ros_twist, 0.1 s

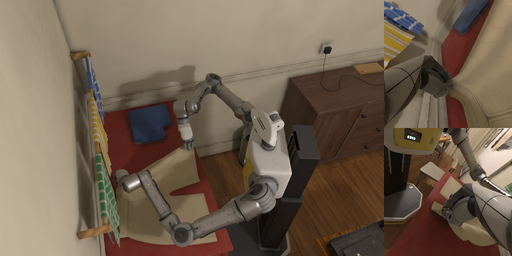R 441 -151 980, -1 0 -100, -31 95 0, 0, tips 18 48 132, 26 63 136, 7 62 135, -11 56 132. L 800 66 888, 36 0 -93, -40 90 -15, 0, tips 18 -47 132, 25 -64 136, 6 -61 135, -11 -56 131. Base. Camera 357 941 2328, 4 -67 -74, -100 -7 0

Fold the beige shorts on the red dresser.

right_twist: {linear: {x: 0.000, y: 0.000, z: 0.000}, angular: {x: 0.00, y: 0.00, z: 0.00}}
right_gripper: {position: 0.000}
right_thumb: {thumb_x: 0.000, thumb_y: 0.000, thumb_z: 0.000}
right_index: {index_x: 0.000, index_y: 0.000, index_z: 0.000}
right_middle: {middle_x: 0.000, middle_y: 0.000, middle_z: 0.000}
right_ring: {ring_x: 0.000, ring_y: 0.000, ring_z: 0.000}
left_twist: {linear: {x: 0.004, y: 0.000, z: 0.003}, angular: {x: 0.00, y: 0.00, z: 0.00}}
left_gripper: {position: 0.000}
left_thumb: {thumb_x: 0.000, thumb_y: 0.000, thumb_z: 0.000}
left_index: {index_x: 0.000, index_y: 0.000, index_z: 0.000}
left_middle: {middle_x: 0.000, middle_y: 0.000, middle_z: 0.000}
left_ring: {ring_x: 0.000, ring_y: 0.000, ring_z: 0.000}
cmd_vel: {linear: {x: 0.000, y: 0.000}, angular: {z: 0.00}}
